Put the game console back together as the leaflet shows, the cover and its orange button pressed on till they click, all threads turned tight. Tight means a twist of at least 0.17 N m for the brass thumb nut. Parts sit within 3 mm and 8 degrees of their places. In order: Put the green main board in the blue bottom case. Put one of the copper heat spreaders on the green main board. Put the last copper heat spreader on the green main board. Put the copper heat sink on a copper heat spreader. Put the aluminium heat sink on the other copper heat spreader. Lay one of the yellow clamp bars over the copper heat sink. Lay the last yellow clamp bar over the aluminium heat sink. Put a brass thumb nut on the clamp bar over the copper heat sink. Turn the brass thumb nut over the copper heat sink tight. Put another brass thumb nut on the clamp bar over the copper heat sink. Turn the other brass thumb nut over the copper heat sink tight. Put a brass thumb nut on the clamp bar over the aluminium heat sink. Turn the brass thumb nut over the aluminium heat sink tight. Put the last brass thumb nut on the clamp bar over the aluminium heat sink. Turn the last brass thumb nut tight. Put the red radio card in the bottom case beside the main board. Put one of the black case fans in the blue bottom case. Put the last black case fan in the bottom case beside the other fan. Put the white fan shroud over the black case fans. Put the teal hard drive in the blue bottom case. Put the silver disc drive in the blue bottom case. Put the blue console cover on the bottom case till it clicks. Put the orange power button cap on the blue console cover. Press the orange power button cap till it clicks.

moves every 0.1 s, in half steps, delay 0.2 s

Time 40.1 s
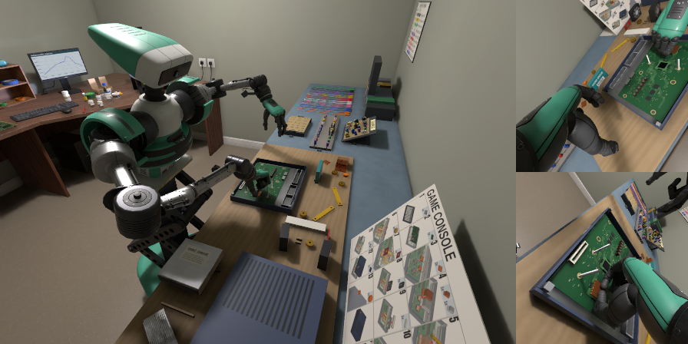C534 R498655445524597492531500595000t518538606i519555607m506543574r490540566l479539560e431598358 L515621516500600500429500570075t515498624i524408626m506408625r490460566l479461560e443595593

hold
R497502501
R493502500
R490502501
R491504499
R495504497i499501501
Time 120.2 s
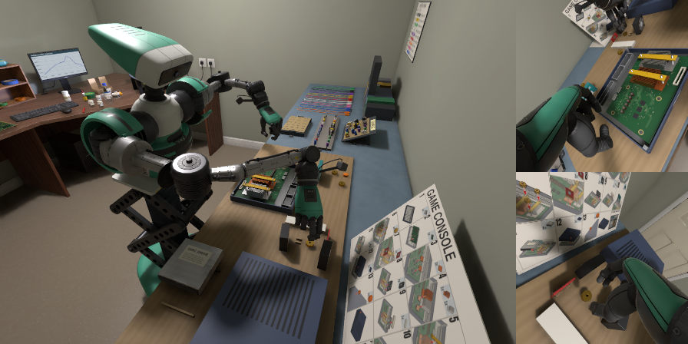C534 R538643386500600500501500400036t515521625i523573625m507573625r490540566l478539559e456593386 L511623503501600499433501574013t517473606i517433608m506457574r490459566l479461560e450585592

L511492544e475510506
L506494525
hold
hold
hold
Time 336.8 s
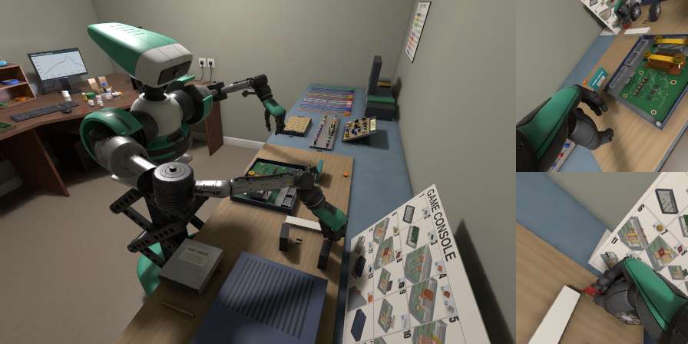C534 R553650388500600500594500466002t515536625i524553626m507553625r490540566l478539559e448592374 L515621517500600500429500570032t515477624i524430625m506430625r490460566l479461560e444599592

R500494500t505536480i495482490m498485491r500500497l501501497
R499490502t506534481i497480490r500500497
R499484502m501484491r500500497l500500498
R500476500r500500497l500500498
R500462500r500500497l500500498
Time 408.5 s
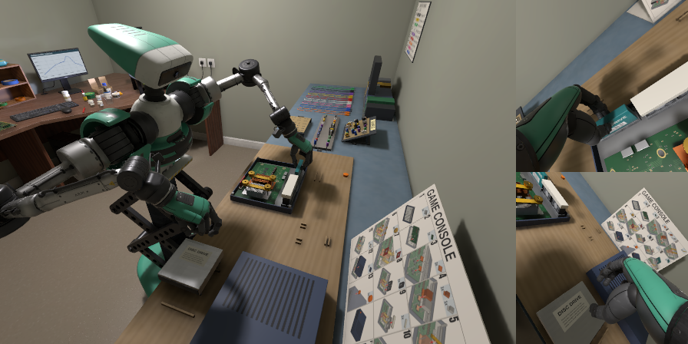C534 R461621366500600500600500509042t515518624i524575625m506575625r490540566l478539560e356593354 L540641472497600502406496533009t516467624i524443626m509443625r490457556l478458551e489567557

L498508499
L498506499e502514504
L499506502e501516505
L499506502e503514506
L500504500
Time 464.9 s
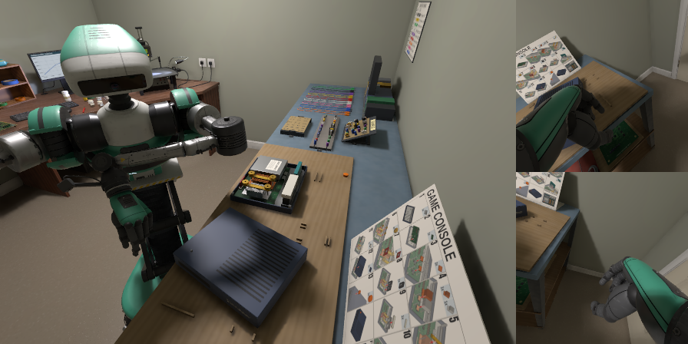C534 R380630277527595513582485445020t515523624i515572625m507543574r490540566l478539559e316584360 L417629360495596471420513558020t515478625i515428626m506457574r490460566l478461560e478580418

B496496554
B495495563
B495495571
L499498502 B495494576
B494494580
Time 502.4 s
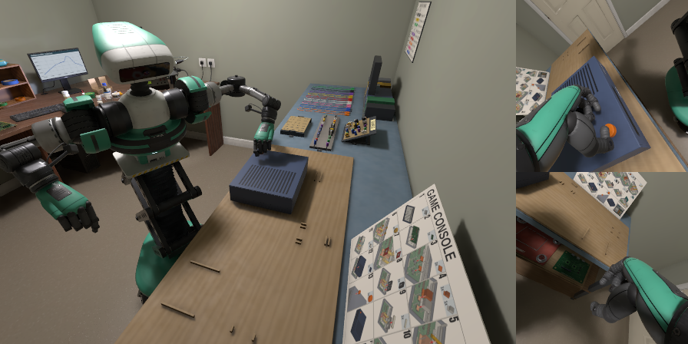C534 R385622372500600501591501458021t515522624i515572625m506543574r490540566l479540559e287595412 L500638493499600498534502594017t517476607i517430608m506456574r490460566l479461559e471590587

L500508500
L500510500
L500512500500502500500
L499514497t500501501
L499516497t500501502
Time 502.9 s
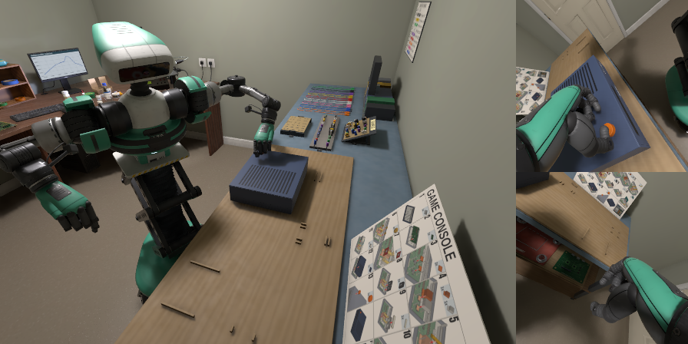C534 R385622372500600501591500458021t515522624i515572625m506543574r490540566l479540559e287595412 L500639493499600498534502594017t517475605i517430608m506456574r490459566l479461559e471590587

L501500498500500500500
hold
L501502498
Lt499501502
hold
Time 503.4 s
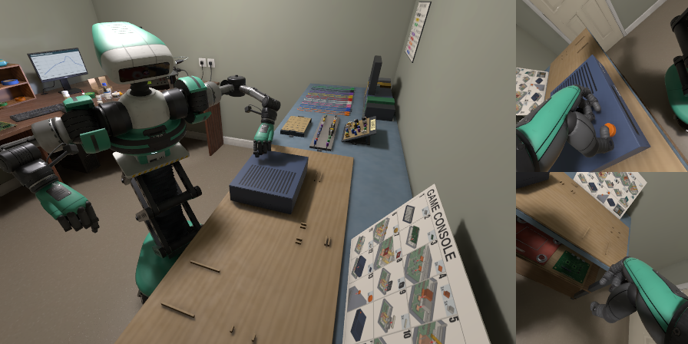C534 R385622372500600501591501458021t515522624i515572625m506543574r490540566l479540559e287595412 L500639492500600499534501594017t517475606i517430608m506456574r490459566l479461559e471590587

hold
L500500500498500503500
L500492500t498504501i499497500
L499478502t498510501i499492500
L497460505497500501500t498509500
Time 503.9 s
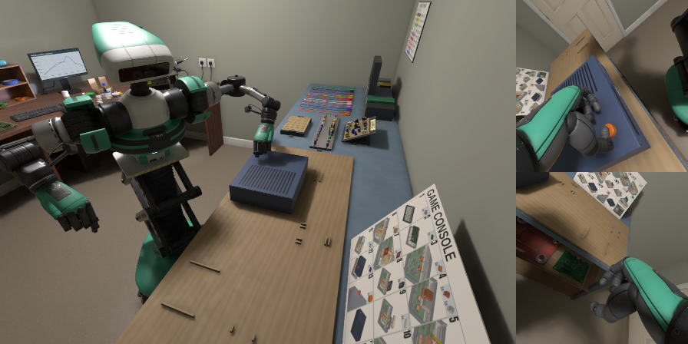C534 R385622372500600501591500458021t515522624i515572625m506543574r490540566l479540559e287595412 L500638492499600499534502594018t517476607i517430608m506456574r490459566l479461559e471590587

L489448514t500504499
L481444524
L473444533
L469446537
L468454539e463514515
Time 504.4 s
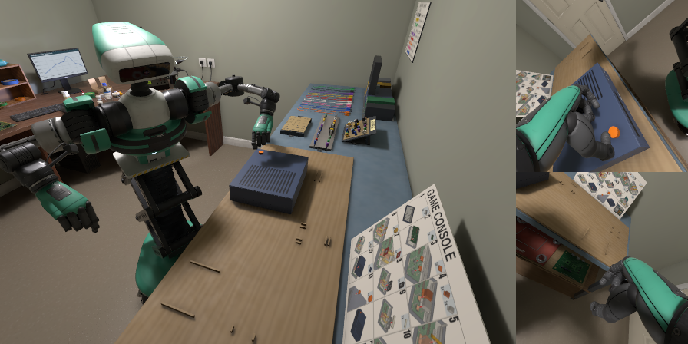C534 R385622372500600501591501458021t515522624i515572625m506543574r490540566l479540559e287595412 L498628495499600497534503594030t516485607i516422608m506456574r490459566l479461559e468590589

L470462536e467518513
L476470530
L481478524
L490488513
hold
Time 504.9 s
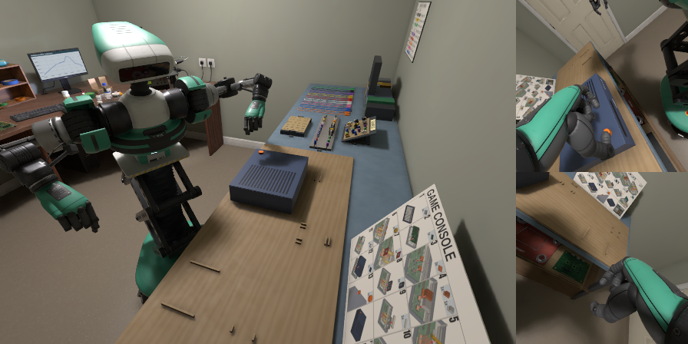C534 R385622372500600501591501458021t515522624i515572625m506543574r490540566l479540559e287595412 L491618504499600497534503594030t516484607i516422608m506456574r490459566l479461559e458594593

L500500500502500501500
hold
hold
hold
hold
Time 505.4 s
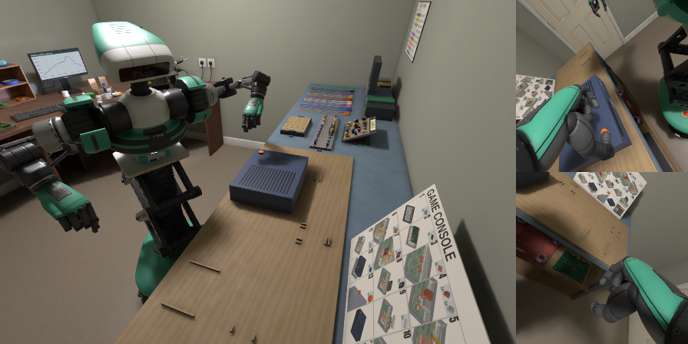C534 R385622372500600501591501458021t515522624i515572625m506543574r490540566l479540559e287595412 L489616506498600498534503594030t516484607i516422608m506456574r490459566l479461559e457594594

hold
hold
hold
hold
hold
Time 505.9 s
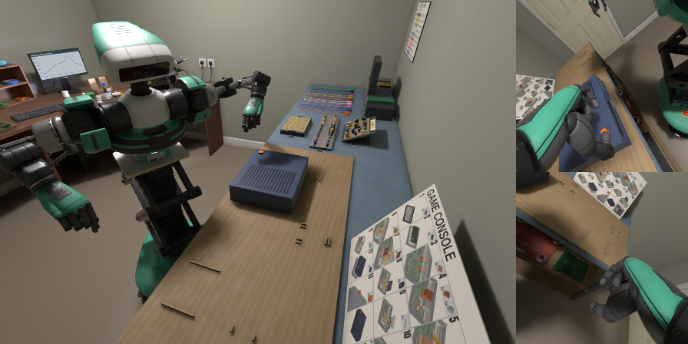C534 R385622372500600501591501458021t515522624i515572625m506543574r490540566l479540559e287595412 L489616506498600498534503594030t516484607i516422608m506456574r490459566l479461559e457594594

hold
hold
hold
hold
hold
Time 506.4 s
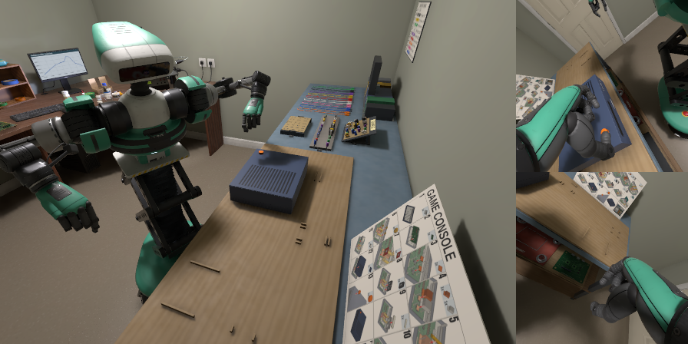C534 R385622372500600501591501458021t515522624i515572625m506543574r490540566l479540559e287595412 L489616506498600498534503594030t516484607i516422608m506456574r490459566l479461559e457594594

done
